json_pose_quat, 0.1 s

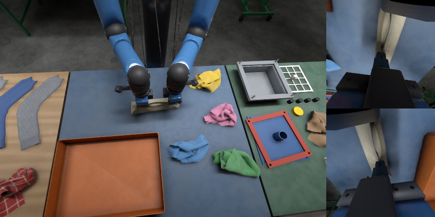R 451 -49 65, 0 0 -100, 99 14 0, 2. L 433 85 64, 0 0 -100, -99 -14 0, 2. Base. Camera 738 10 704, -39 5 -92, 0 100 6
{"right": {"position": [0.451, -0.049, 0.065], "rotation": [0.000, -0.657, -0.754, -0.003], "gripper": 0.002}, "left": {"position": [0.433, 0.085, 0.064], "rotation": [0.001, -0.754, 0.657, 0.000], "gripper": 0.002}, "base": [0.000, 0.000, 0.000]}

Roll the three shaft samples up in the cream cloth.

{"right": {"position": [0.445, -0.050, 0.067], "rotation": [0.001, -0.656, -0.754, -0.002], "gripper": 0.000}, "left": {"position": [0.426, 0.085, 0.067], "rotation": [0.000, -0.754, 0.657, 0.001], "gripper": 0.000}}
